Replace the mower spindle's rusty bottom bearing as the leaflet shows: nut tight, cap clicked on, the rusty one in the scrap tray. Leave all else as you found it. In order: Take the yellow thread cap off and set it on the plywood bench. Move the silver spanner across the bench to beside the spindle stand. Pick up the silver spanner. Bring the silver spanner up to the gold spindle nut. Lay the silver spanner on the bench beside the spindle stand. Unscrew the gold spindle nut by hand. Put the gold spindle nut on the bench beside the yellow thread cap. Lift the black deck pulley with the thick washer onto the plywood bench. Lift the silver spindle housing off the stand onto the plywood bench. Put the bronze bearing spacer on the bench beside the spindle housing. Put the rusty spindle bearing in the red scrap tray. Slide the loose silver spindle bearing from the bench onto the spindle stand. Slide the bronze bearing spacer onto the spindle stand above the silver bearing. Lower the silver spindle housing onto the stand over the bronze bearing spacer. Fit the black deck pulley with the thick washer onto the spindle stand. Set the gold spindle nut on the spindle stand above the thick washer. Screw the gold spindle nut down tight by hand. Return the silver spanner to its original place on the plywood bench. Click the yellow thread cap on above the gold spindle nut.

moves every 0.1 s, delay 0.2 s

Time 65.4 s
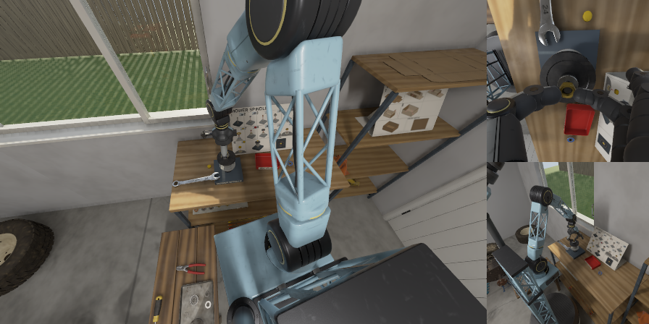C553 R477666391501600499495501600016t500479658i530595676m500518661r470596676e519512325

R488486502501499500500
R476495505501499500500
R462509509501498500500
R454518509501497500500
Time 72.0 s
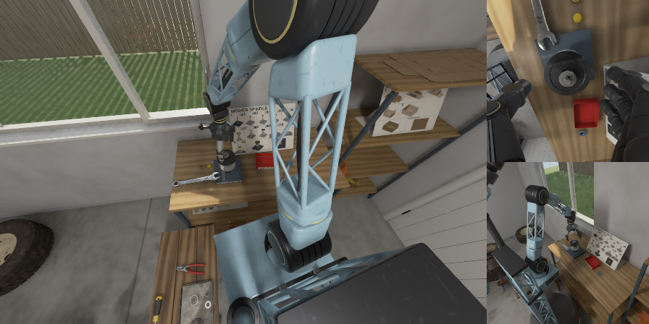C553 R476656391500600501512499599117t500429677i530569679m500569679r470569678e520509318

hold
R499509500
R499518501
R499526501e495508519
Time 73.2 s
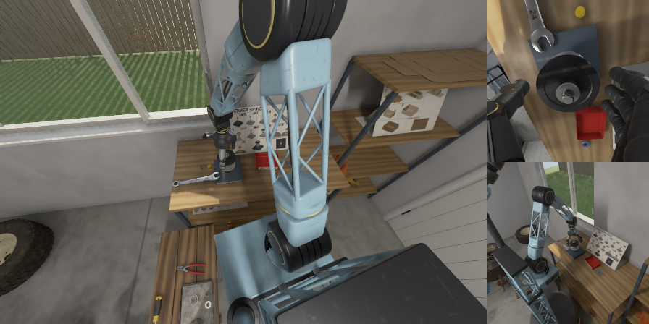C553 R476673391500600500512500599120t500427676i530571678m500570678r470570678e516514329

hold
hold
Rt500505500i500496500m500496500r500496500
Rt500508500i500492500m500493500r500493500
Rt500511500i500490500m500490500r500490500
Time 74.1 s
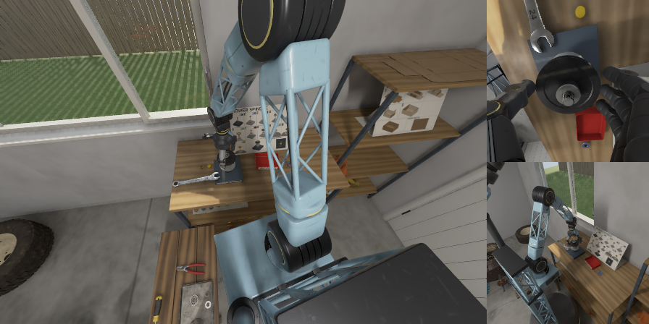C553 R476673391500600500512500599099t500438676i530559678m500560678r470559678e516515329

Ri500488500r500488500
Rt500503500i500499500m500497500r500499500
Rt500516500i500495500m500492500r500494500
Rt500527499i500490499m500487500r500490499
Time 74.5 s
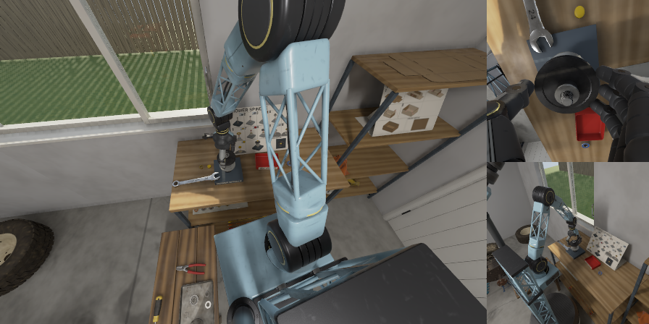C553 R476673391500600500512500599103t500433676i530549678m500560678r470550678e516515329

Rt500526498i500487499m500486500r500487499
Rt500527497i500483498m500482499r500483498
hold
R500499500
R500498500
R500496499
R500494499
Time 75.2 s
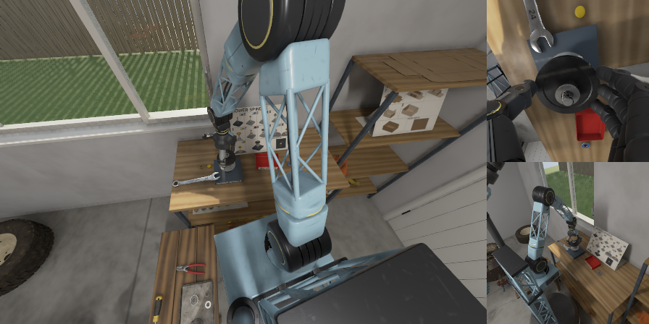C553 R476673391500600500512500599095t500440676i530550678m500558678r470550678e516515329

R500487499
R500481498i500487498m500485499r500486498
R500474499t500518497i500485498m500486499r500484498
R500467500t500496502i500504502m500497501r500503502
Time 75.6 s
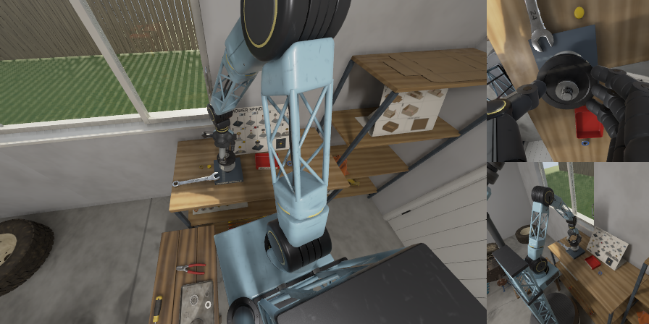C553 R476670391500600500512500599063t500459674i530539677m500545677r470540677e517514328

R498465503i500506502r500506502
R497477503
R498491503t500495501
hold
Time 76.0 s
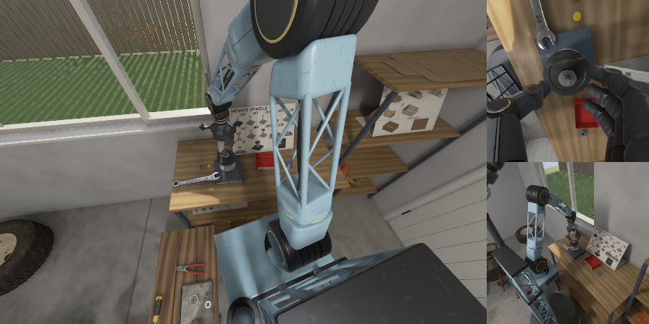C553 R476656392500600500512500599057t500460676i530539678m500540678r470539678e520509319

hold
R500500499500500499500
hold
hold
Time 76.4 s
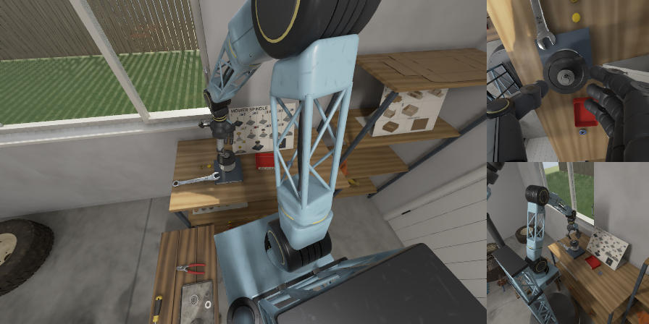C553 R475656392500600500512500599059t500458676i530540678m500540678r470540678e520509319

R501500500
Rt500498500i500503500m500503500r500502500
R501502499t500494500i500506500m500506500r500506500
R502504498t500491500i500509500m500509500r500509500
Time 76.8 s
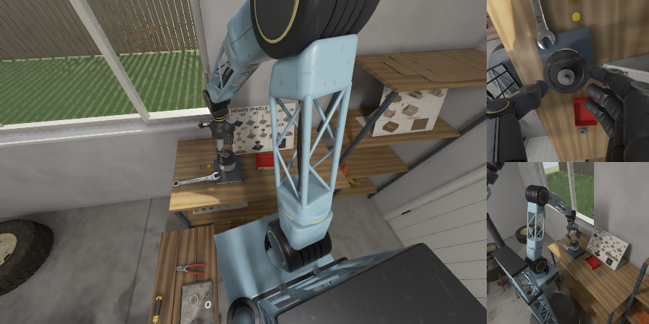C553 R475656392501600500512500599059t500458676i530540678m500540678r470540678e520509319

R503506497500500501500t500488500i500511500m500511500r500511500
R502507498t500488500i500512500m500512500r500512500
R501509499t500487500i500512500m500512500r500512500
R500510500t500487500i500512500m500512500r500512500
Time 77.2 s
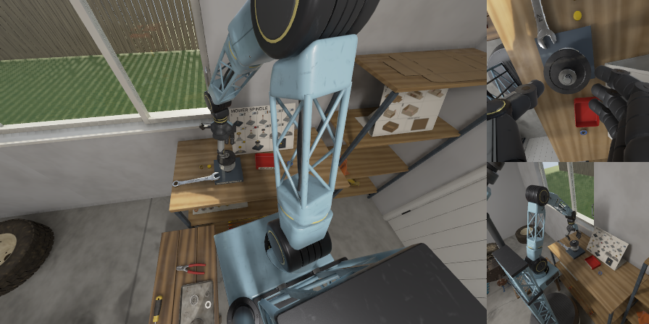C553 R476658391500600500512500599082t500447676i530552678m500552678r470552678e520510319

R500511500t500487500i500512500m500512500r500511500
R500511500t500488500i500511500m500511500r500511500
R500511500i500508500m500508500
R500511500
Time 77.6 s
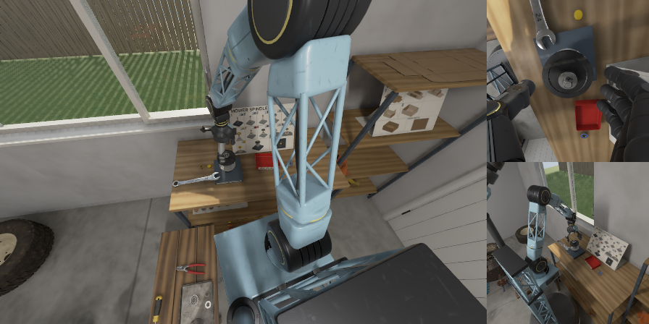C553 R476662391500600500512500599107t500434676i530565678m500565678r470564678e519511321

R501511500
R501511500
R500510500
R500509500
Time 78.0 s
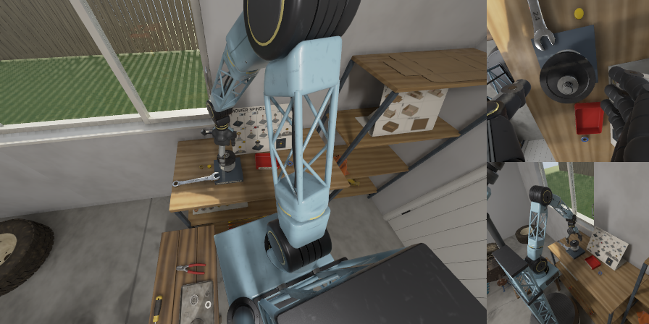C553 R477667391500600500512500599118t500429676i530570678m500570678r470570678e518512324

R500507500
R500506500
R500505500
R500504500
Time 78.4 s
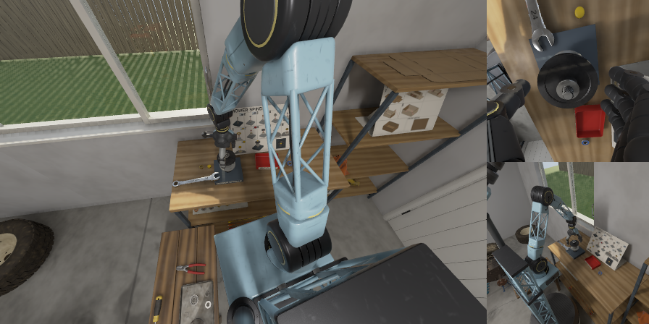C553 R477670391500600500512500599119t500428676i530570678m500570678r470570678e517513327

R500503500
R500503500
R500504500
R500503500
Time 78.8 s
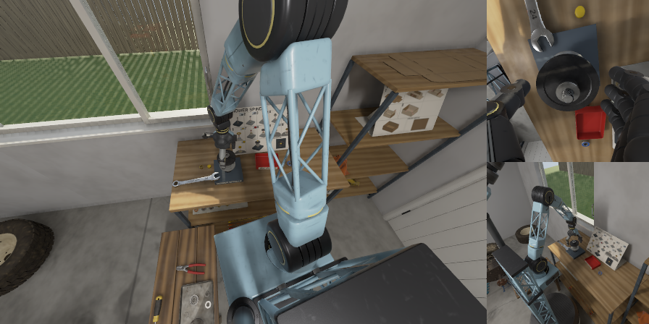C553 R476672391500600500512500599119t500428676i530570678m500570678r470570678e516514328

hold
hold
R500502500t500503500i500498500m500498500r500499500
R500503500t500507500i500495500m500495500r500495500
Rt500510500i500492500m500491500r500492500
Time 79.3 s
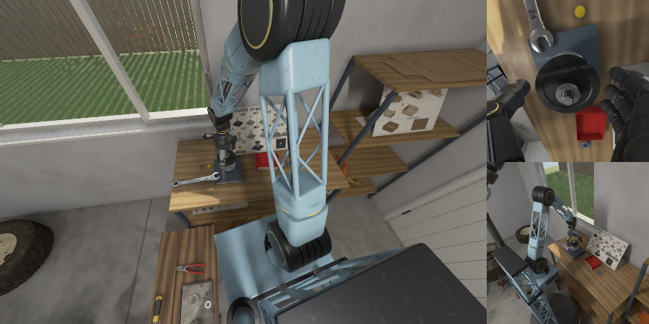C553 R476673391500600500512500599119t500428676i530570678m500570678r470570678e516514329

Rt500510500i500490500m500489500r500489500
Ri500489500m500489500r500489500
Rt500505500i500489500m500489500r500489500
R500499500t500493500i500489500m500501500r500489500
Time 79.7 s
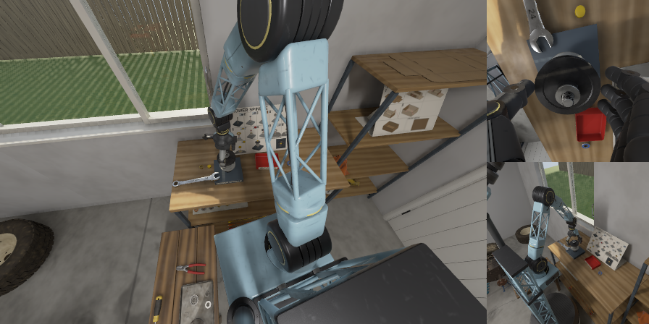C553 R476674391500600500512500599100t500437676i530561678m500561678r470561678e515515330

R500498500i500488500r500488500
R500496499i500488500r500488500
R500495499t500507500i500499500m500497500r500499500
R500495498t500519500i500495499m500492500r500495499
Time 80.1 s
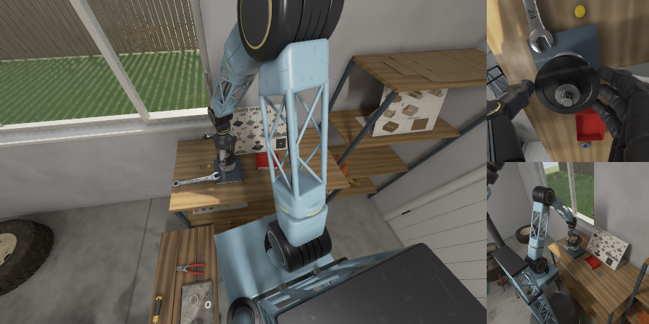C553 R476673391500600500512500599103t500434676i530551678m500560678r470551678e515515329

Rt500528499i500490499m500487500r500490499
Rt500526498i500488499m500487500r500488499
Rt500520498i500487499m500486500r500486499
Rt500517498i500488499m500487499r500487499
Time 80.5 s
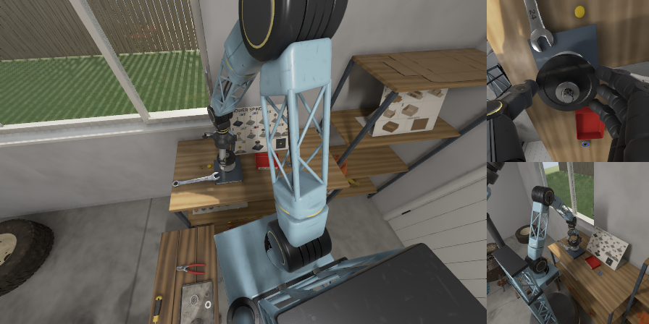C553 R476671391500600500512500599087t500445676i530547678m500555678r470547678e516514328

Rt500511498i500490499m500491499r500490499
Rt500499500i500502500m500501500r500501500
Rt500484501i500517501m500513501r500517501
Rt500478500i500523500m500518500r500523500
Rt500475500i500523499m500520500r500525499
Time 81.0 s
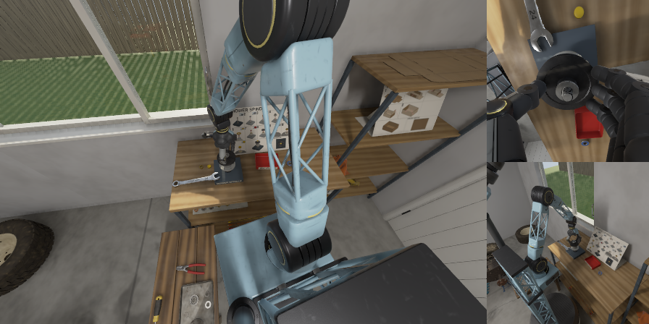C553 R476671392500600501512499599072t500454676i530543678m500549678r470544678e516514328

Rt500478498i500512499m500515499r500512499
Rt500491499m500505499
Rt500498500i500501500m500499500
Rt500502500m500498500r500499500
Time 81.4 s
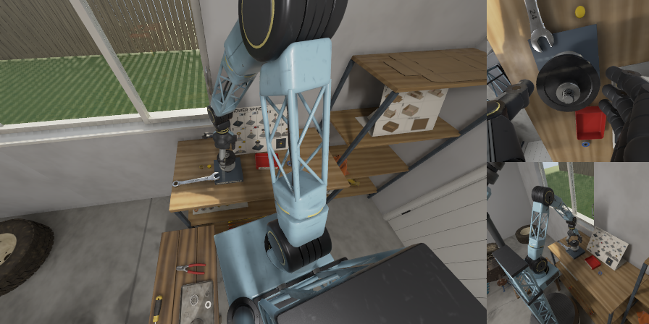C553 R477672391500600500512500599117t500429676i530567678m500569678r470568678e516514328

hold
R500501500t500501500
R500502500
R500504500
R500505500
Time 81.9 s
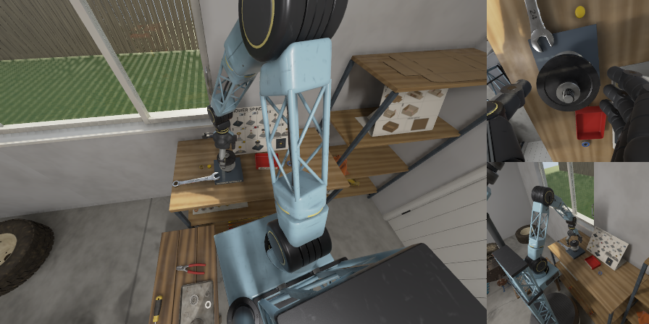C553 R476672391500600500512500599115t500430675i530568678m500568678r470568678e516514329

R500505500
R500504500
R501503500
hold
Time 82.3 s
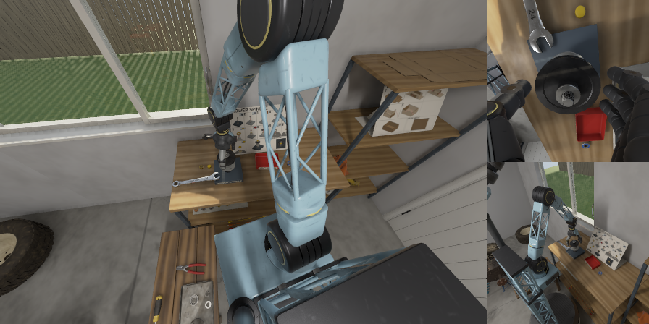C553 R476674391500600500512500599115t500430675i530568678m500568678r470568678e515515330

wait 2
Rt500503500i500497500m500496500r500497500
Rt500506500i500494500m500493500r500494500
Rt500510500i500491500m500490500r500491500
Rt500511500i500489500m500489500r500489500
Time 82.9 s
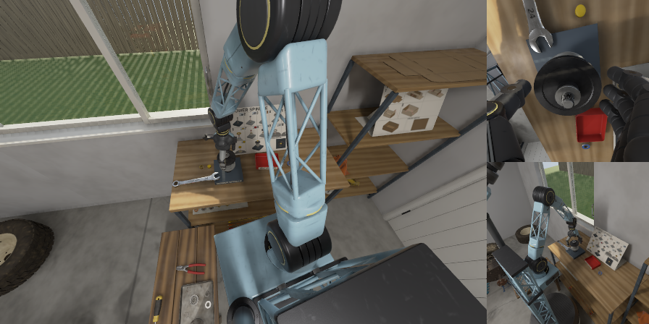C553 R477675391500600500512500599112t500431675i530566678m500566678r470566678e515515330

Ri500488500m500488500r500489500
Rt500496500i500488500m500499500r500488500
Rt500494500i500488500r500488500
Ri500499500r500488500
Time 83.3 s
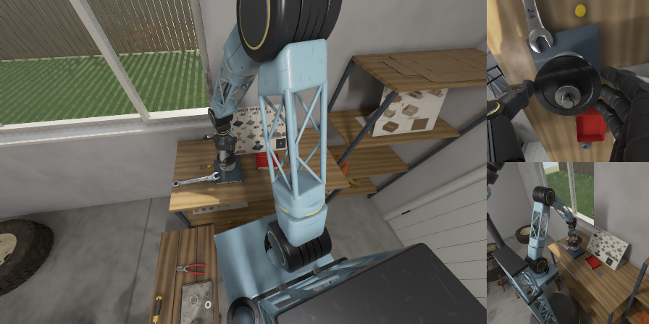C553 R477675391500600500512500599097t500438675i530554678m500559678r470554678e515515330

Rt500509501i500497500m500495501r500498500
Rt500520500i500493499m500490500r500494499
Rt500530499i500487499m500485500r500489499
Rt500526498r500487498
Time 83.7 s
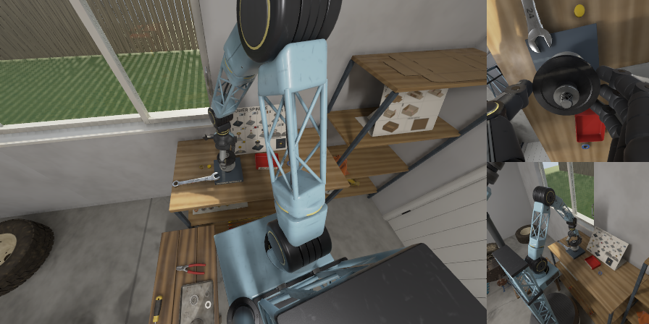C553 R477675392500600500512500599101t500434676i530551678m500558678r470549678e515515330

Rt500527497i500484498m500482499r500484498
R499499499i500483498
R499498499t500527498
R499496499
R500494499
R500492499
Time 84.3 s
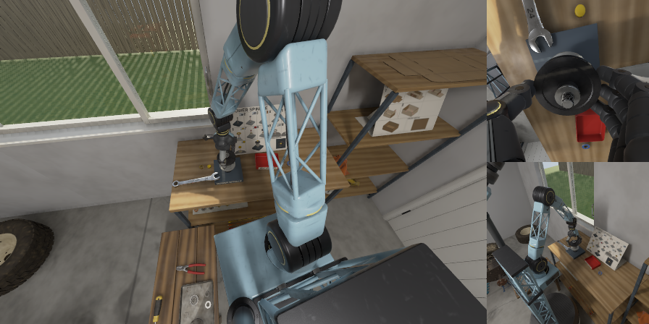C553 R477675391500600500512500599095t500440676i530550678m500558678r470550678e515515330

R499491499
hold
hold
hold
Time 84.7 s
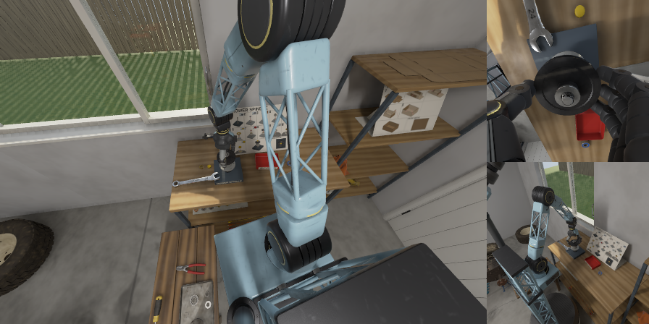C553 R477673391500600500512500599095t500439676i530550678m500558678r470550678e516514329

R499491499
R499485499
R499479499
R499475500
R499472500
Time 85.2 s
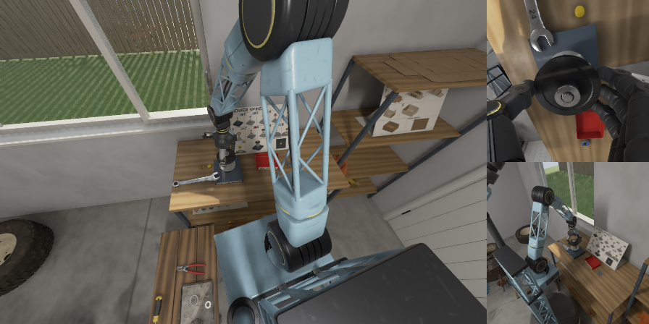C553 R477670391500600500512500599095t500440676i530550678m500558678r470550678e517513326

R498471501
R492477511
R483483524
R475494536
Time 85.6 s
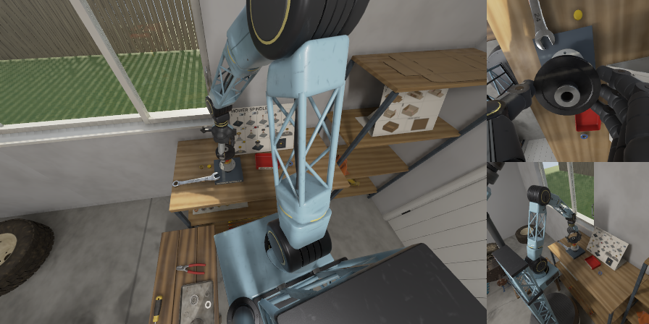C553 R476660392500600500512500599095t500439676i530550678m500557678r470549678e519510321

R471503540
R470513541
R471520539
R475528535
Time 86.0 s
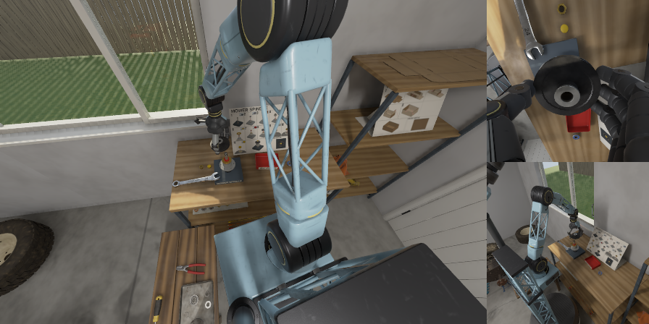C553 R466659406500600500512500599095t500439676i530550678m500557678r470549678e512517333

R478534531
R480538528
R480540526
R481541525e483535533
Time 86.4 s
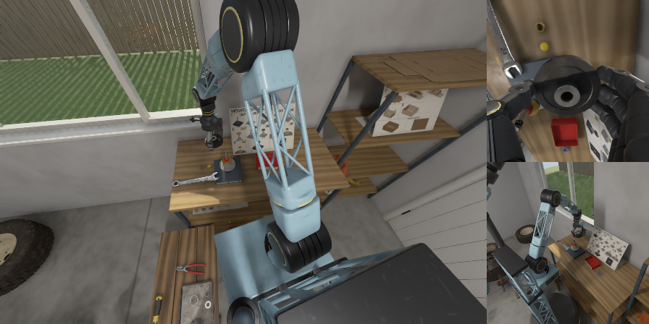C553 R455672420501600499512501599095t500439676i530550678m500557678r470549678e503530349

R483541524
R488542519
R492542511
R496537504
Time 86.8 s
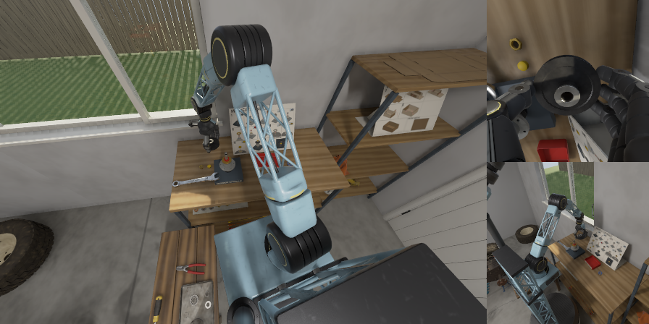C553 R448690430501600499512501599095t500439676i530550678m500557678r470549678e496545362

R499529502
R501520500
R501512499
R500505499
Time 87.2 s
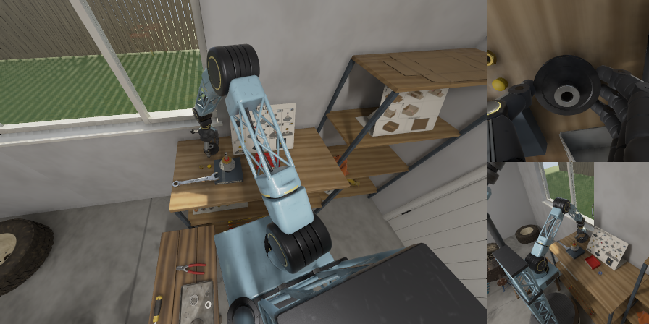C553 R446704433501600499512500599095t500439676i530550678m500557678r470549678e492552366

hold
hold
hold
R500500499t500514500i500492500m500491500r500492500
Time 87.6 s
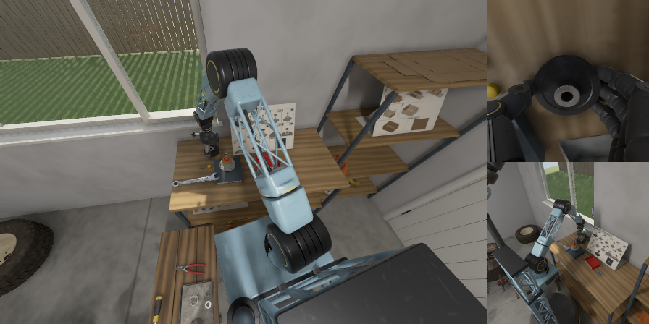C553 R446708433500600500512500599095t500439676i530550678m500557678r470549678e491554368

Rt500500499i500499500m500500501r500499500
Rt500499500i500501500m500501500r500501500
Ri500501500r500501500
Rt500500501i500501500m500501500r500501500
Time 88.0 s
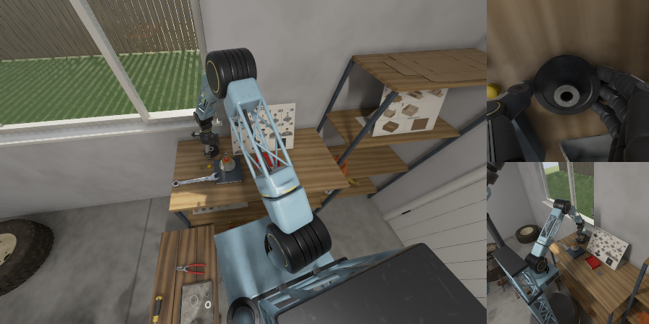C553 R446708433500600501512499599098t500437676i530550678m500558678r470550678e491554368

Ri500501500m500501500r500501500
Rt500496500i500506500m500505500r500506500
R501498500t500493500i500514500m500508500r500514500
R501489500t500490499i500521499m500510499r500521499
R502478498t500491500m500510500
